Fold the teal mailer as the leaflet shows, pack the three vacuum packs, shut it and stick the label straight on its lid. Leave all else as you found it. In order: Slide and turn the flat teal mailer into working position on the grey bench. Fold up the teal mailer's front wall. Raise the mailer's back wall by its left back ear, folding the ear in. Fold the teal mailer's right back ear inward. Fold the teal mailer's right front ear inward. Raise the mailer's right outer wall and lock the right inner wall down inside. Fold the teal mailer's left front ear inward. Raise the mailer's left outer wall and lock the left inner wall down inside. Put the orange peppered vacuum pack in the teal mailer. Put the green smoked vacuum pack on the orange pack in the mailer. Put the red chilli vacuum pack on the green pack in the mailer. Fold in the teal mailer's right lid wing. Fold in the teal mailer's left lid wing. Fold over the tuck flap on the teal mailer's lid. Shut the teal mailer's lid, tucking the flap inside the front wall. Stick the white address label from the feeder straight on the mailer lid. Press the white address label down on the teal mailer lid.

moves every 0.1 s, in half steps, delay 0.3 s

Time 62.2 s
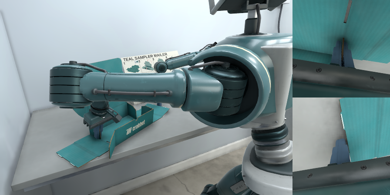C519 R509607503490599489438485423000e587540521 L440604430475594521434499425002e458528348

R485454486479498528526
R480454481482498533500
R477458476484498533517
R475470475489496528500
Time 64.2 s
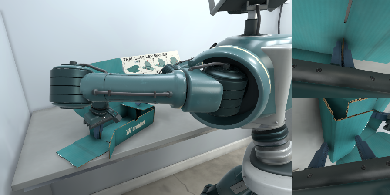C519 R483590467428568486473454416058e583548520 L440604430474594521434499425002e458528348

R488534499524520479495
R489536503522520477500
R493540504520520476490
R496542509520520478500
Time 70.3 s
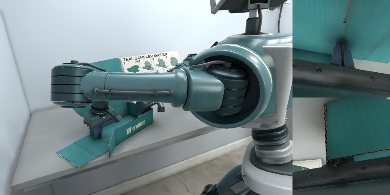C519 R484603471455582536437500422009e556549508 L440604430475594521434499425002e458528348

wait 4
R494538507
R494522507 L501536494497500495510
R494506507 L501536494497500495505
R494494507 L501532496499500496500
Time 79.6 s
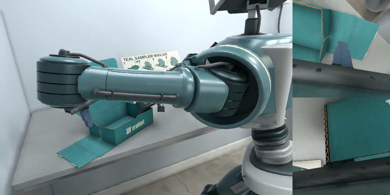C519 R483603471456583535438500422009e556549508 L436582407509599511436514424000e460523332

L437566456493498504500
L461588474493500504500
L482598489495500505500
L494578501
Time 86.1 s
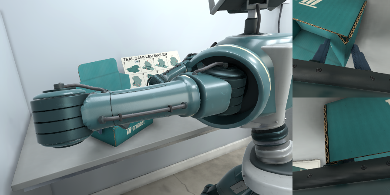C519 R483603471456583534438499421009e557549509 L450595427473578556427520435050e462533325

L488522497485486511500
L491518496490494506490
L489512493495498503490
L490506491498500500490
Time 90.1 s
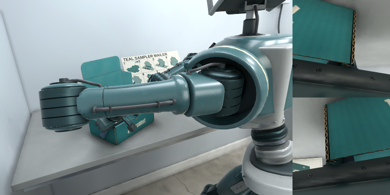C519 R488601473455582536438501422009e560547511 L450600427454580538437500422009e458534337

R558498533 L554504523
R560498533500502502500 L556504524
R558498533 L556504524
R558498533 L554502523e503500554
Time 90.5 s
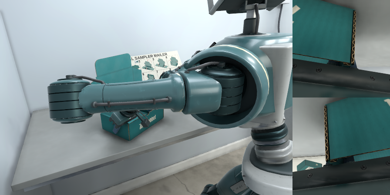C519 R500600479455581537438501422009e572546517 L462600434454580538437500422009e457535348

R554500532500502502500 L550504522
R536500521 L532504512
L510504500
hold
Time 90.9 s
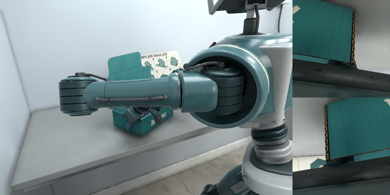C519 R512600485455581537437500422009e587545521 L474600440454580538437500423009e458536360

hold
R502512507500502502521 L499512496496502499521
R502520507 L499518496
R501504502e502494500 L499498498
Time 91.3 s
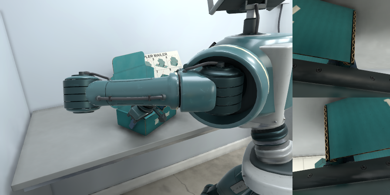C519 R513600486455581537437500422009e588545521 L476600440454580538437500423009e458536361

R500472500 L500474498
R500434500 L500436502
R502412499 L500412502
R500438498 L500438500e499458487
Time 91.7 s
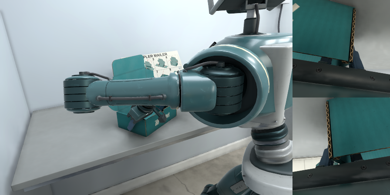C519 R513599487455581537437500423030e589544521 L476599440454581537436499423030e458535361

R500478500 Le499480494
L500500500
hold
L500500500
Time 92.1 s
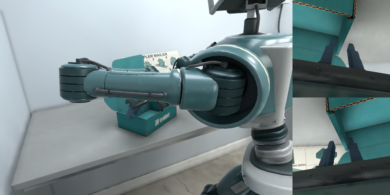C519 R514587487454581537437500423030e589539522 L476586440455581537436500423030e458528359

hold
L500502500
R502500499 L500500498
hold
hold
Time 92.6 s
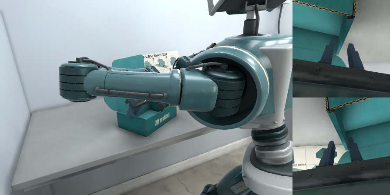C519 R514587487454581537437500423030e590539522 L476586440455581537436500423030e458528359

hold
R500498500e500490500 L500498500e499498498
R500488500e500480500 L500488500e499488498
R500472500e500470500 L502474500e498476500
R500460500e500462500 L502460500e498460500
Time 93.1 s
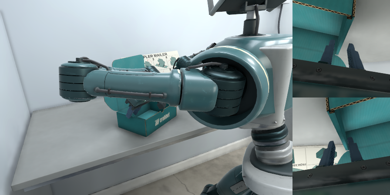C519 R514587487454581537437500423030e590538522 L476586440455581537436500423030e458527359

R500450500e500454500 L500450500e499452498
R500446500e500450500 L500444500e499448496
R500454500e500456500 L500454500e499454498
R500458500e500458500 L500458500e499458498
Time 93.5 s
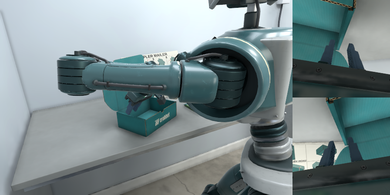C519 R514580487454581537437500423030e590530522 L476579440455581537436500423030e458520359

R500460500e500458500 L500460502e498458500
R500458500e500456500 L500458500e499456498
R500458500e500458500 L500458500e500458500
R500458500e500460500 L500458500e499460498
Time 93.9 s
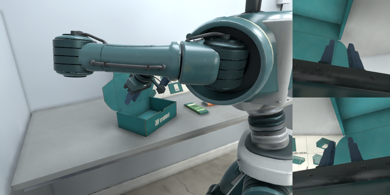C519 R514569487454581537437500423030e590520522 L476569440455581537436500423030e458510359

R500460500e500460500 L500460500e499460498
R500462500e500460500 L500462500e499460498
R500468500e500464500 L500468500e498464500
R500478500e500472500 L500480500e498472500
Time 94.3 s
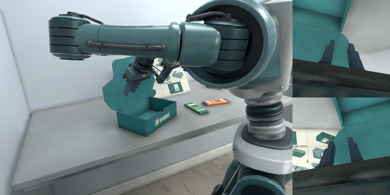C519 R514560487454581537437500423030e590511522 L476559440455581537436500423030e458501359

hold
hold
hold
hold
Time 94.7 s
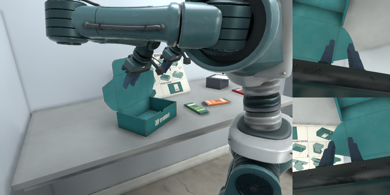C519 R514554487454581537437500423030e590506522 L476554440455581537436500423030e458495359

hold
R506522516497484497540 L473510475
R514546534495470497540 L447520448
R523554541493464496540 L438526433
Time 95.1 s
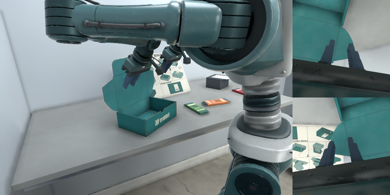C519 R514554486454581537437500423030e590506522 L476554440455581537436500423030e458495359

R528550536493464496540 L440526432e506508401
R533548533493464496534 L443528431
R540546532493464494500 L447526430502500500500
R549540528493464494500 L452528425
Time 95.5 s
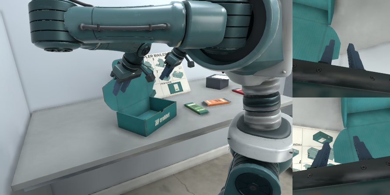C519 R518565494450584521457497410063e609508522 L464559427455581537436499423030e458498340

R556534524493464496500 L458526428
R569530521495468497500 L474516455
R582528520496470499500
R595524517496472501500
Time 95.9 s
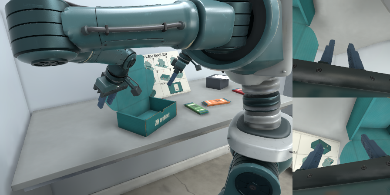C519 R528574500449586503482493402088e627506517 L453565411455581538436500423030e464502319

R604518513496476501500
R607514509496476499500e583480440
R607514509498476500500e573484435
R607514509504480491500 L500500500
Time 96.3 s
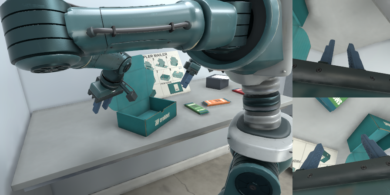C519 R548579504450586490502489401088e646503507 L452566409455581538436500423030e465502317

R611516508512482482500
R611518508516484477500
R609524510516486475500
R593542508514488477500
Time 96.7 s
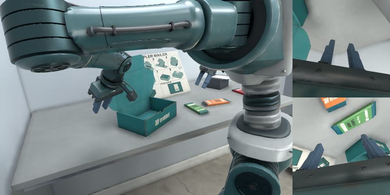C519 R572582506457589486515492402088e659498493 L452566409455581538436500423030e465502317

R571556505511492482500e504494493
R538540503506496491500
R512514503503498497500
hold
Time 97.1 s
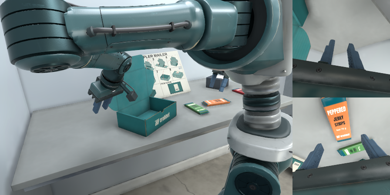C519 R592590508472596492523499403088e664494487 L452566409455581538436500423030e465502317

hold
hold
hold
hold
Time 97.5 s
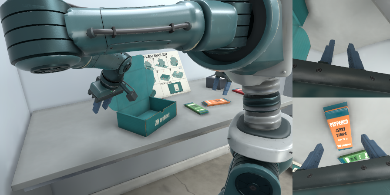C519 R593592508474596493524500403088e663494487 L452566409455581538436500423030e465502317

R498498500 L502498500
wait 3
R502532499500502500500
R503564497500504500500
R499566496
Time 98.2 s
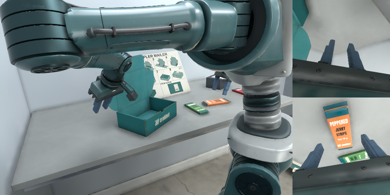C519 R593592508474596493524500403088e663494487 L452565409455581538436500423030e465502317

R492550498
R492528498
hold
hold
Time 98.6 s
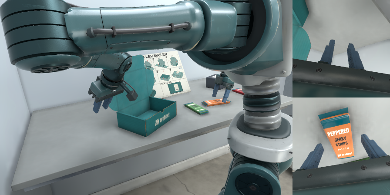C519 R593604507474596493522499403088e658497495 L452565409455581538436500423030e465502317

R500500500500500500463
R500500500
hold
hold
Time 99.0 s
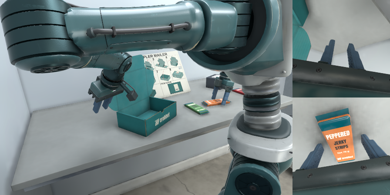C519 R592606507473596493522500403086e657498496 L452565409455581538436500423030e465502317

hold
hold
hold
hold
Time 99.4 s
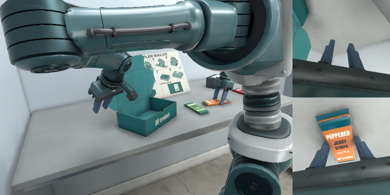C519 R592606507473596493522499403056e657498496 L452565409455581538436500423030e465502317

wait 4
R484462498500498500500
R464426495500494500500e523492475
R441422490500490500500e506504493
R421440487500484500500e482514524
R409456486500482500500e458522547
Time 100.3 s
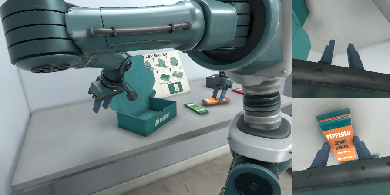C519 R589598507474596493524500403055e659497494 L452565409455581538436500423030e465502317

R404462487500482500500
R403466485500482502500
R403468485500482502500
R403468483500482502500
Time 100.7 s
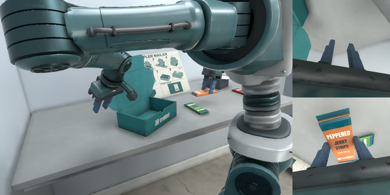C519 R570587504475596490536500407055e651501502 L452565409455581538436500423030e465502317

R404470479500482500500
R404474471500482500500
R406478463500484502500
R409482457500482502500e398508531
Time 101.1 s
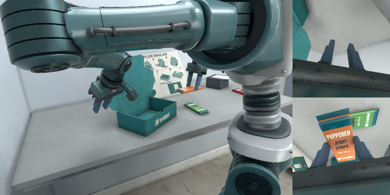C519 R549580500476596486549500413055e634505514 L452565409455581538436500423030e465502317

R411486452500482500500e393504525
R413490444500482500500e391506517
R419494437500482502500e393508507
R421496434500482502500e393506499
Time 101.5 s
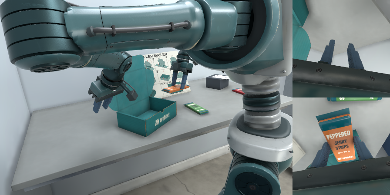C519 R529576491479596483560500420055e612507521 L452565409454581538436500423030e465502317

R421498434500482502500e397504493
R421500434500482500500 Le500492502
R423504434500484500500
R430520440500486502500
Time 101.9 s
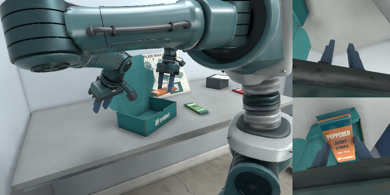C519 R512575477481596480570500429055e588508522 L452565409454581538436500423030e465502317

R442538451500488502500
R466528471500492502500
hold
L500500500
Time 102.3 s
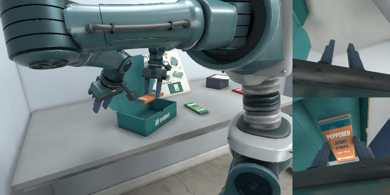C519 R497580464483596479578500437055e569512516 L452565409455581538436500423030e465501317

hold
hold
hold
R501538502
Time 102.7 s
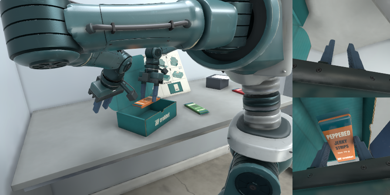C519 R496581463483596478579500438055e567513515 L452565409455581538436500423030e465501317

R503576503
R503594503
R501586504500500500500
R501566502
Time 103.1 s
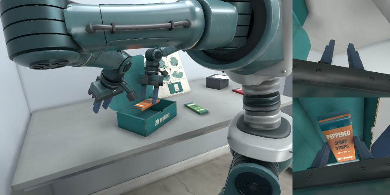C519 R496589463483596478579500438055e567517514 L452566409455581538436500423030e465501317

R502542500500500500518
R502520500
R500506500
hold
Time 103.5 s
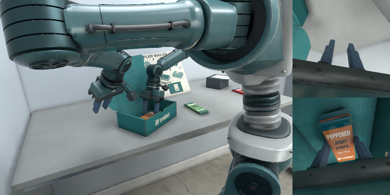C519 R496604463483596478579500438056e566525512 L452566409455581538436500423030e465501317

hold
hold
R502456500e502470511
R505414503
R516402512500492500500
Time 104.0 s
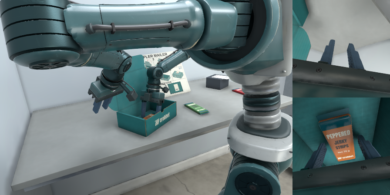C519 R496605463483596478579500438073e566525512 L452566409455581538436500423030e465501317

R528414519500484500514
R540432530500476500500
R550450539500468500500
R557466545500464500500
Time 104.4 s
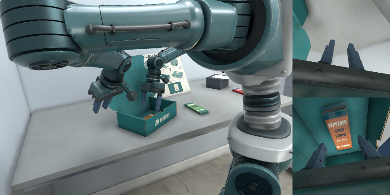C519 R499588465484596477581500441073e571515516 L452566409455581538436500423030e465501317

R563478546500464498500e562480517
R565488547500464498500e561484513
R567496547500464500500e564492509
R572502544500466500500e566496506
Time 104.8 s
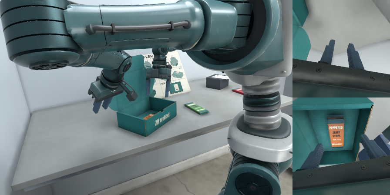C519 R510578474489596474593500462087e584510521 L452565409455581538436500423030e465501317

R574504543500466498500e567496504
R574508536500464500500e560494500
R574512534500464500500
R573516530500464500500
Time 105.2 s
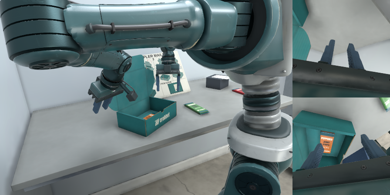C519 R525577484496596473599500487087e599508522 L452565409455581538436500423030e465500317

R576522527500464498500
R575528522500464498500
R571534519500466500500
R563548511500470500500
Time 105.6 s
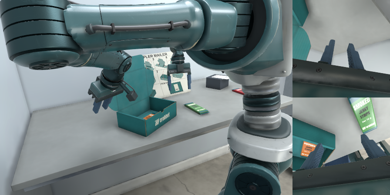C519 R541580491504596472599500514087e612508521 L452565409455581538436500423030e465501317

R550558504500476500500
R529540501500486498500
hold
R500500500
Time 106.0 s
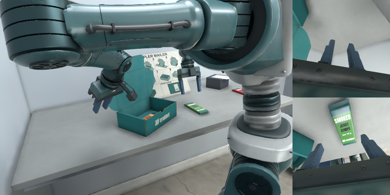C519 R556589494510596474593500537087e620509519 L452565409455581538436500423030e465501317

hold
R498506500
R494532501500502500500
R490558500500504500500
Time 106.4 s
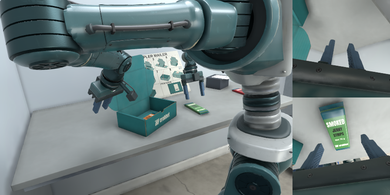C519 R558592494512596475591499541087e620510519 L452566409455581538436500423030e465501317

R493562496
R500552492e479512503
R504528493
R501508496
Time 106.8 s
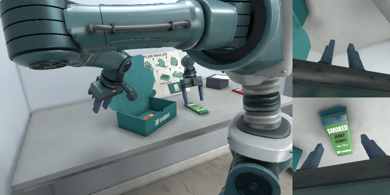C519 R556602494512596474592499539087e615513520 L452566409455581538436500423030e465501317

hold
R500500500500500500464
hold
hold
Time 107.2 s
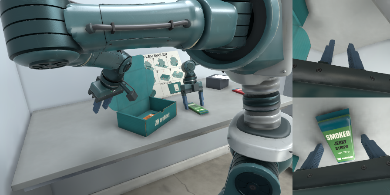C519 R557606493511596474592499539087e614514520 L452566409455581538436500423030e465501317

hold
hold
hold
hold
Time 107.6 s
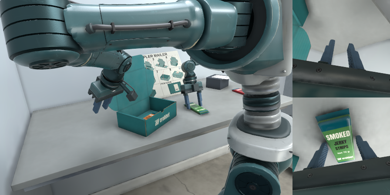C519 R557606493511596474592499539056e614514520 L452566409455581538436500423030e465501317

R500500500500500500496
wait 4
R488460497500506500500
R477424494500512500500
R462416489500520500500
R448430483500530500500
R439440481500534500500
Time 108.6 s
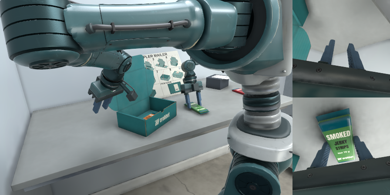C519 R555600492510596474593500536055e615512520 L452566409455581538436500423030e465501317

R435446480500534500500
R433452478500536500500
R429456477500536502500e449486506
R428460472500534502500e443486505
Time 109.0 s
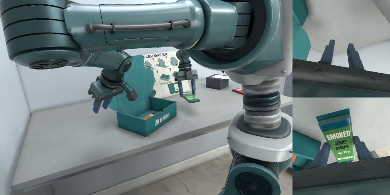C519 R544585489505596473599499515055e610510521 L452566409455581538436500423030e465501317

R425464469500534500500e440496502
R426472466498536500500e438496499
R425482461498536501500e437496497
R426492457500536500500
